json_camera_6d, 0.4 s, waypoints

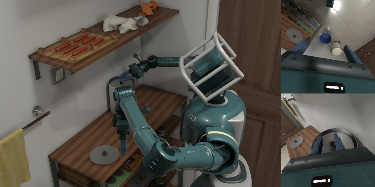R -110 -86 2057, -87 48 -10, -35 -47 81, 36. L -57 185 1369, 2 86 50, -7 50 -86, 110. Base. Camera 1176, -2 -86 -50
{"right": {"position": [-0.110, -0.086, 2.057], "rotation": [-0.346, -0.742, -0.575, -0.351, -0.465, 0.812], "gripper": 0.036}, "left": {"position": [-0.057, 0.185, 1.369], "rotation": [0.997, 0.020, -0.074, -0.074, 0.502, -0.861], "gripper": 0.110}, "base": [0.000, 0.000, 0.000]}

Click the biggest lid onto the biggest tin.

{"right": {"position": [-0.132, 0.003, 1.930], "rotation": [-0.548, -0.540, -0.639, -0.473, -0.430, 0.769], "gripper": 0.036}, "left": {"position": [-0.057, 0.185, 1.369], "rotation": [0.997, 0.020, -0.074, -0.074, 0.503, -0.861], "gripper": 0.110}, "base": [0.000, 0.000, 0.000]}
